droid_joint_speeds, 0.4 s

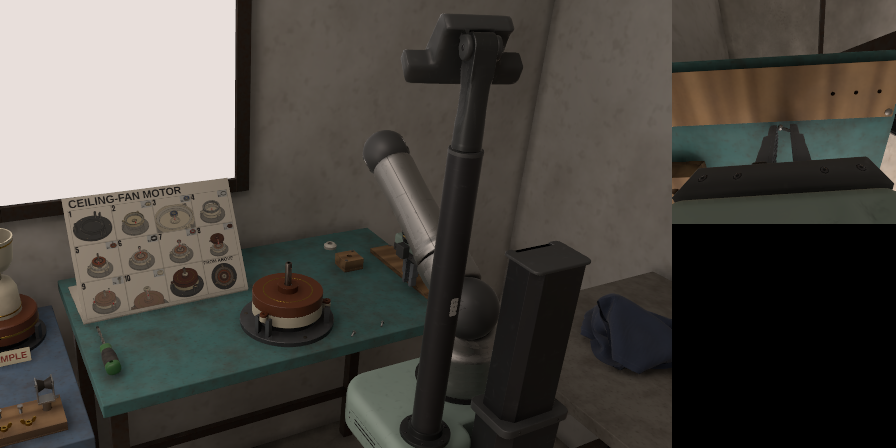R joints -5 54 -42 97 47 49 29, 540 -225 828, 0 0 -100, -100 -5 0, 17. Torso joints 519. Camera -845 797 1748, 79 -45 -41, -47 -88 6

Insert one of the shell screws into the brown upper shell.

[0.09, -0.22, 0.31, 0.07, -0.38, -0.15, -1.20, 1.00, 0.000]
